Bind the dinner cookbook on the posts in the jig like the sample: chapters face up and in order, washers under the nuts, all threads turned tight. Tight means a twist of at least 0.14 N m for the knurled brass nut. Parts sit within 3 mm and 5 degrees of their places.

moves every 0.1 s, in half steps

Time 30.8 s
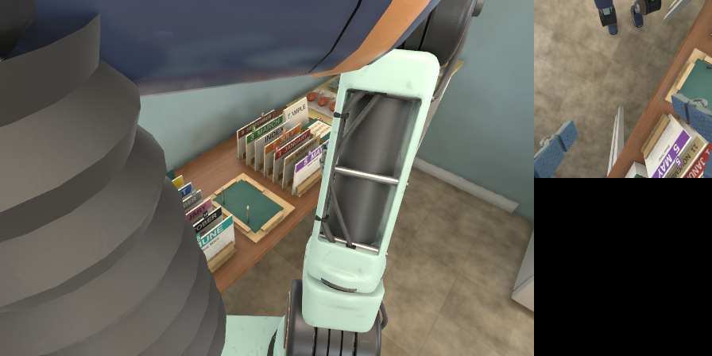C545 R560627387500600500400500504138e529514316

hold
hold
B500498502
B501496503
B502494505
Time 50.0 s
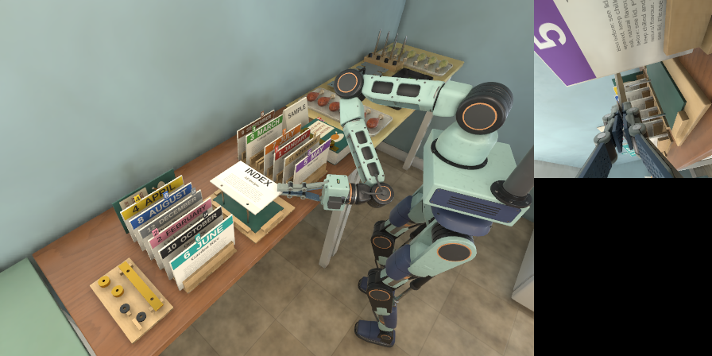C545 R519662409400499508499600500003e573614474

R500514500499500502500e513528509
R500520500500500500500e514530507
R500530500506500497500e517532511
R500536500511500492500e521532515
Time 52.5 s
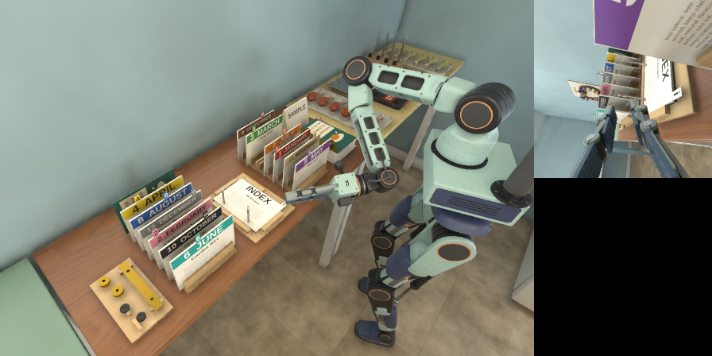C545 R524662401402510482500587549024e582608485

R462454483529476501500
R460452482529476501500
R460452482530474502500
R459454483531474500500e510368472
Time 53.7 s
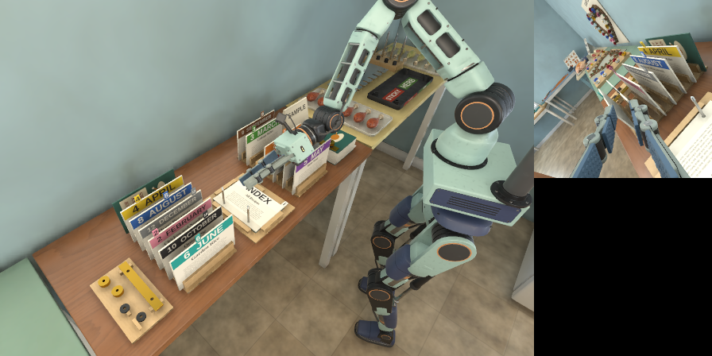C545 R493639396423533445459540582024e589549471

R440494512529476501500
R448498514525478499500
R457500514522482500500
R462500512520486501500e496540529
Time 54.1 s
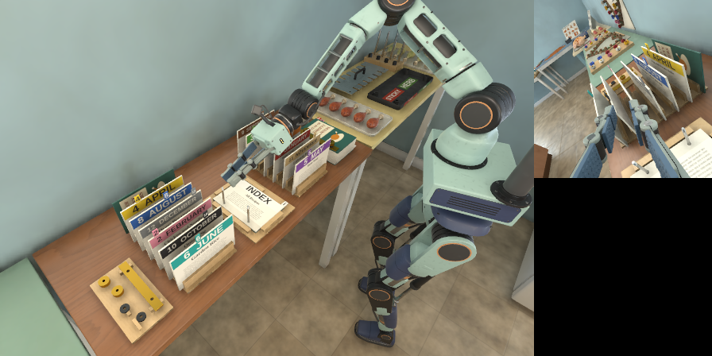C545 R482639398432544441446525581024e589553475

R463500510517486502500e487518503
R462502512517486502500e477482461
R467502508518486500500
R468502506520486501500
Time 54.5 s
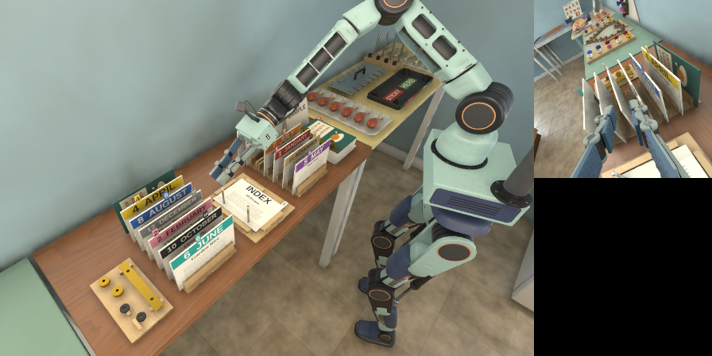C545 R474639401438551440438514577024e584552468

R461502509524482501500
R459502510525480499500
R465500507521484499500
R479502505515490501500
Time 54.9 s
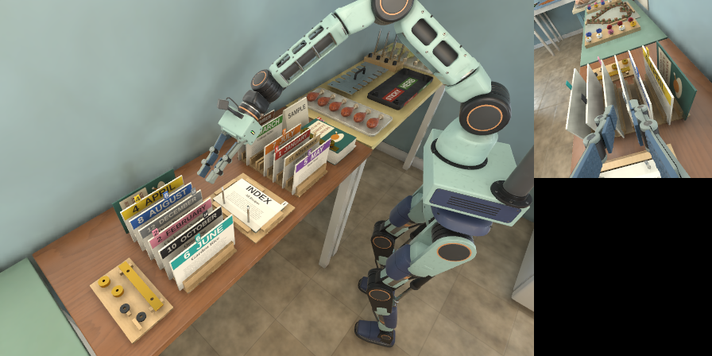C545 R467639402446560442428502569024e577548452

R489500503
R495500502504498500500
hold
R500500500500500500500
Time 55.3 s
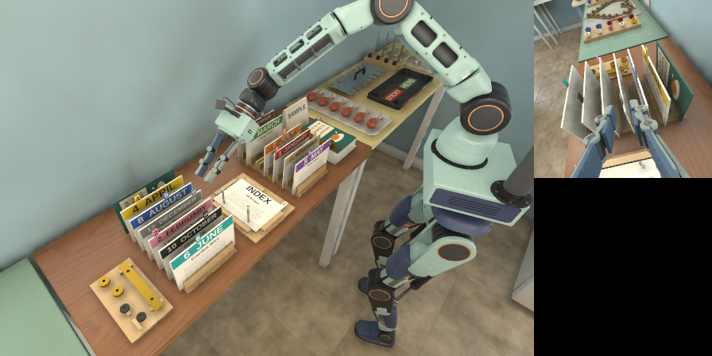C545 R466639403447562443427500568024e576548449

hold
hold
R496506495
R491516491
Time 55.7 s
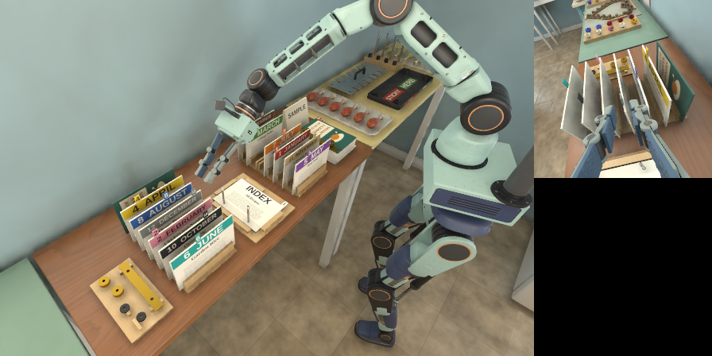C545 R465640402446562442427500568024e576548450

R487528486
R484536483
R483538480
R482536482
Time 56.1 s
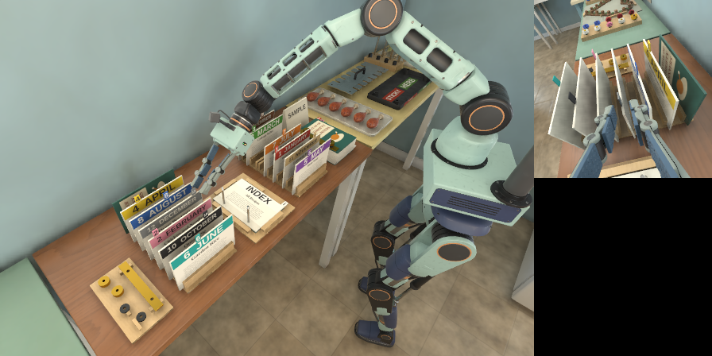C545 R462648398447562442427500568024e572554448

R486530484501500503500
R491520491
R496510495
R498502499
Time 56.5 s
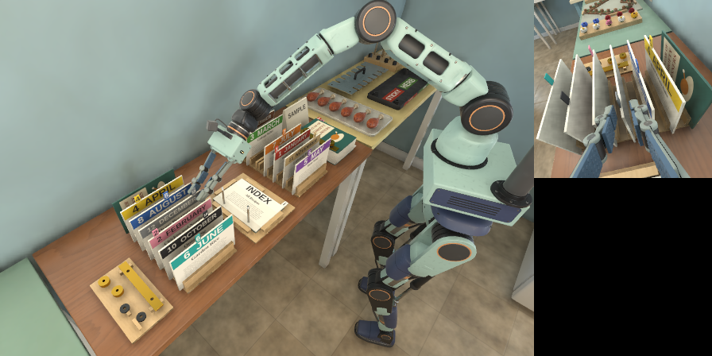C545 R460651396446561442427499568024e569558448

hold
R502500501500500500476
hold
hold
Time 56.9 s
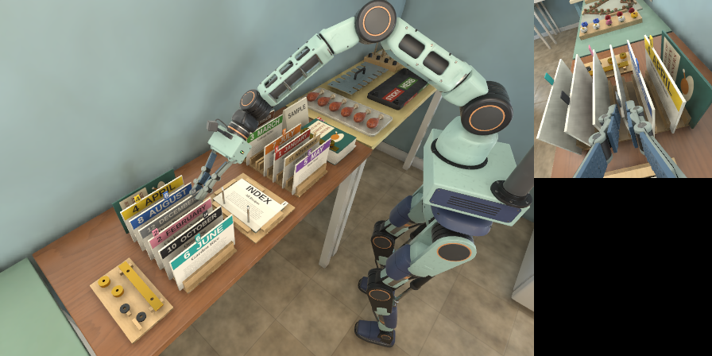C545 R460651396446561442427499568007e569558448

hold
hold
hold
hold
hold
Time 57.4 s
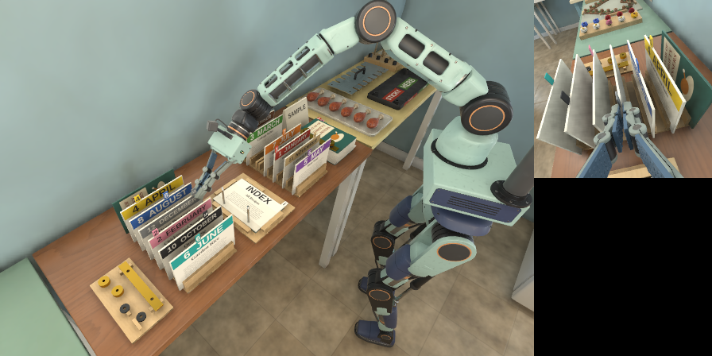C545 R460651396446561442427499568003e569558448

R500476500
R500450500
R500424500
R501414503498502499500
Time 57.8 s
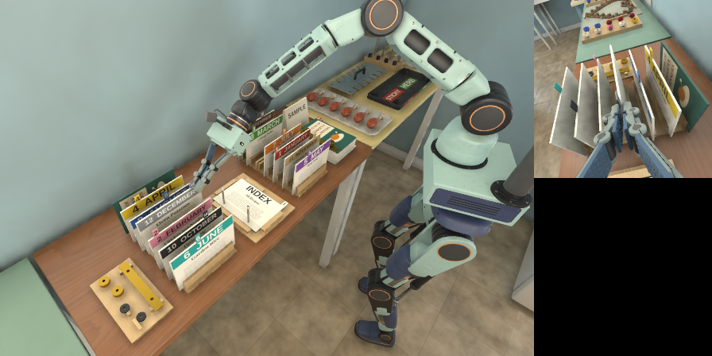C545 R460642397446562443427499568003e572552446

R507418508489508499500
R512426515479512501500
R516434526473518500500
R520442531470520498500
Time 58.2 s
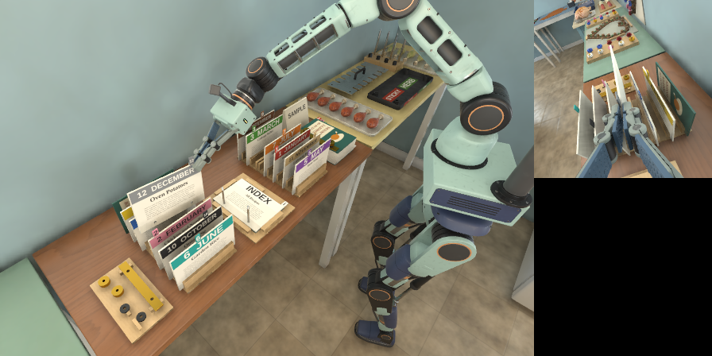C545 R462626400441555441433508574003e579544449

R522452532469520500500
R523458534468520501500
R525466533469520500500
R527472530469520500500
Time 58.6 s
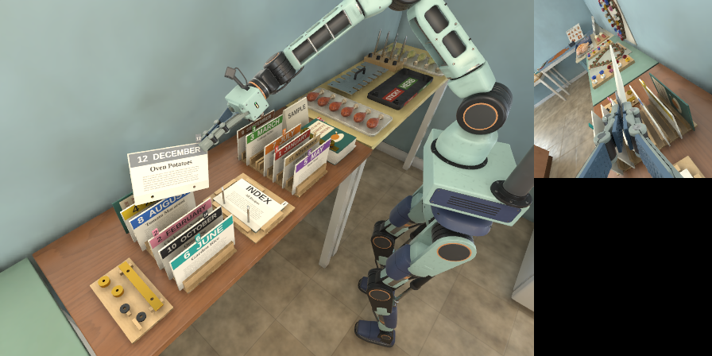C545 R468616407432541440446527580003e589541461

R532482521469520500500
R537494515469520500500
R545504505467520499500
R547510497467520499500
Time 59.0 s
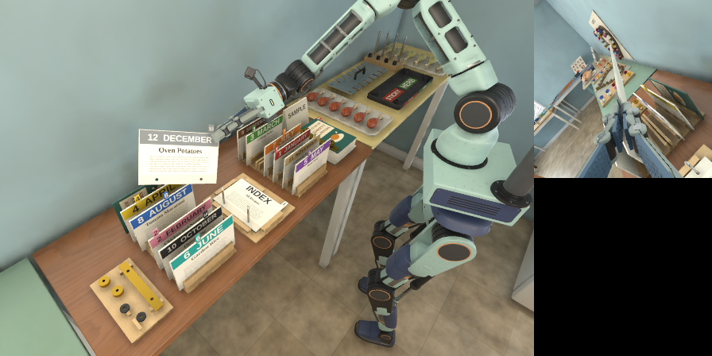C545 R476615410422528443459546579003e596542472

R546516494469520500500
R548524493470522498500
R550528494470522498500
R549528492469520500500
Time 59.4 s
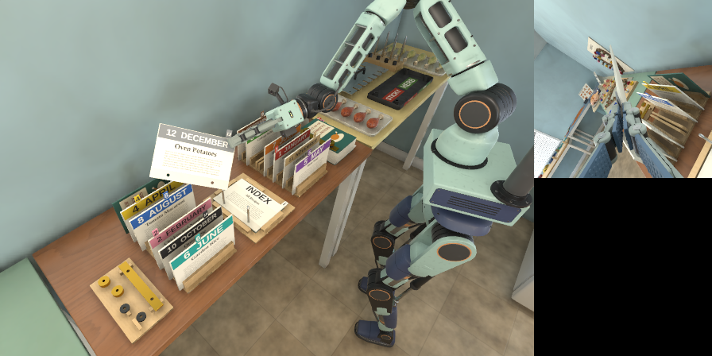C545 R486619409414516452472564572003e597543473

R549530492469520500500
R550532490470520498500
R551534488470520498500
R550534490469522500500
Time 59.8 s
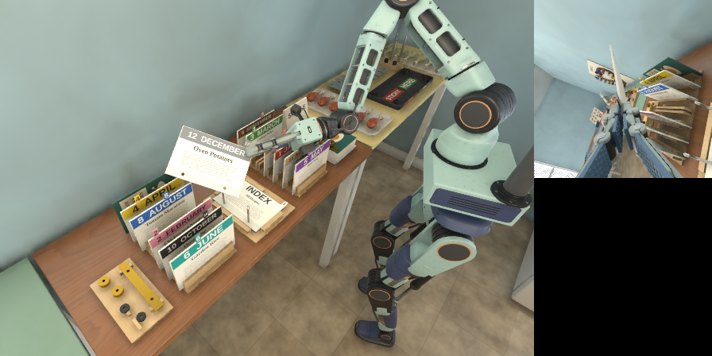C545 R498626407407507463483579559003e592551477

R548538493469522500500e463584528
R548540493469520500500
R546542494469520500500
R543550495469522500500
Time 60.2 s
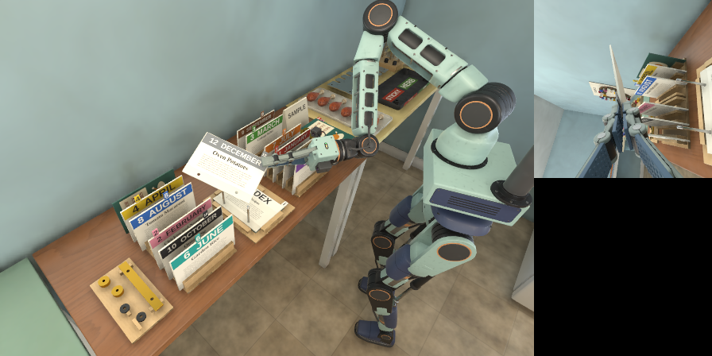C545 R508635406402501478492591541003e584571481

R540558501470522501500
R537564503470520501500e481642510
R530566507469520500500
R526568511469520500500e531668518
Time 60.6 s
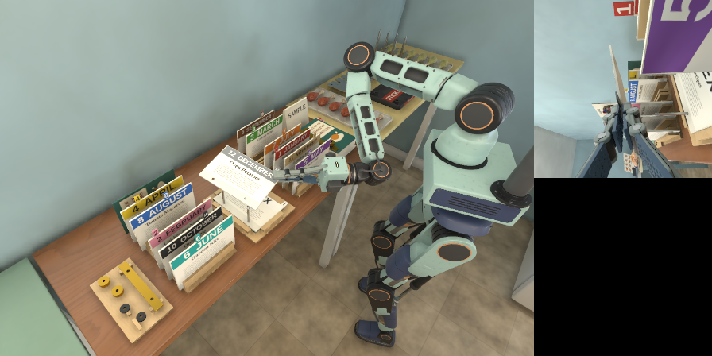C545 R516648407400498495497598519003e579601483

R520564510471520499500e539654511
R515552510473518500500e523606494
R507538504482510500500
R502522501494504499500
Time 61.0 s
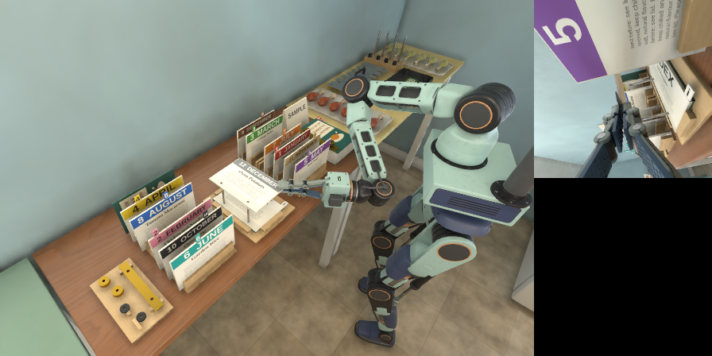C545 R519660408400499508499600501003e584625483

R500512500498502499500
hold
hold
hold
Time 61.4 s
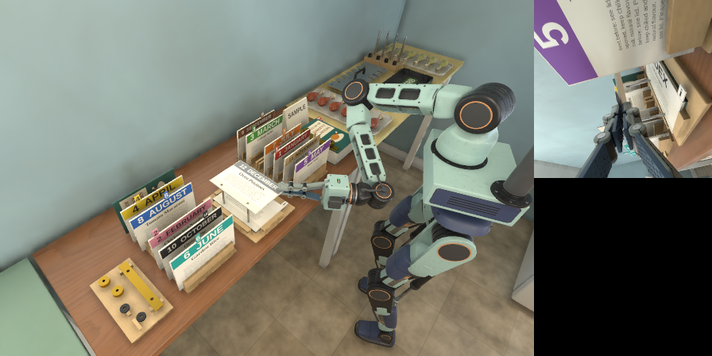C545 R519661408400499508499600500003e584626482

hold
R502504501
R503508499500502500500
R503514499
R500522500
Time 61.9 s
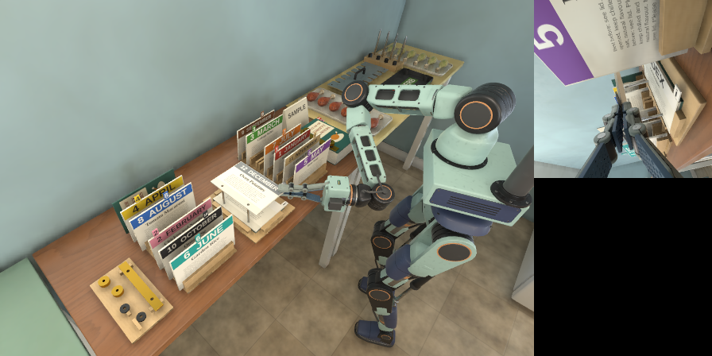C545 R520663408400500509500600500003e584628482

R500530500506500497500
R500534500511500492500
R499534497510500489500
R498534499510500489500
